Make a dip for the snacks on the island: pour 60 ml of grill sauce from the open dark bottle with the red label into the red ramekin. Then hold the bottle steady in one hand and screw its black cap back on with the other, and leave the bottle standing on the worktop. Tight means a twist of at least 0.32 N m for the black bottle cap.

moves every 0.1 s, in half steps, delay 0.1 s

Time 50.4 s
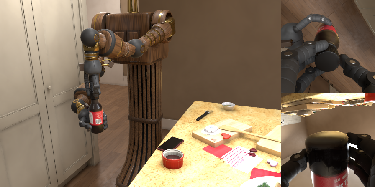C516 R446613512556510418583500556050t500465644i523534646m500533646r477532646e427576639 L447574510499600501538501408032t500524645i523491646m500474646r477491646e490536582

L502500500500514498500
L500498500500510498500
Li500510496r500508497
R500494504 L502498504498504500500
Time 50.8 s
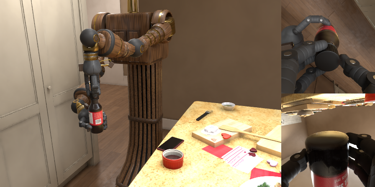C516 R446613512556510418583500556050t500465644i523534646m500533646r477532646e427576639 L447574510500600501532501405033t500524645i523490647m500474646r477492646e490536582

hold
hold
Rt500522495i500485497m500485496r500487497 L502502498498514498500i500511495m500516495r500506497
R500496502 L502500500498526498500
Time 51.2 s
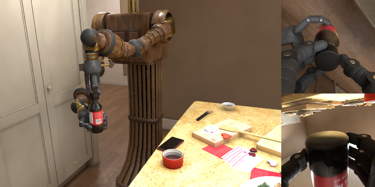C516 R446613512556510418582500557050t500465644i523534646m500533646r477532646e426575638 L447574510499600501531501405033t500524645i523489647m500474646r477492646e490536582

L500498502500530500500
L500498504500528500500i500513494r500503499
L500500504498520500500
L500500502i500515494r500501501
